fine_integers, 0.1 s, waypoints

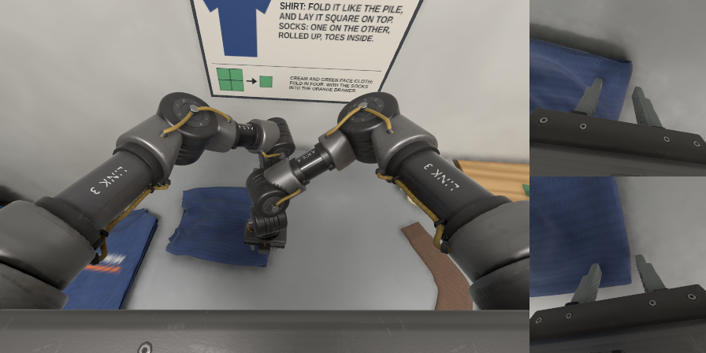R 345 5 869, 0 5 -100, -10 -99 -5, 54. L 533 -11 870, 0 5 -100, -6 -100 -5, 48. Base. Head 0 54. Camera 123 1 1552, 58 0 -81, 0 -100 0
34505,461,86916,-30855,1481,62,5399,53303,-1065,86993,-30871,855,-32,4762,0,0,0,14,9497

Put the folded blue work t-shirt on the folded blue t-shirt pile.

34489,104,85416,-30541,1346,-40,4747,53179,-1539,85510,-30526,858,-19,4535,1,0,-3,143,9381
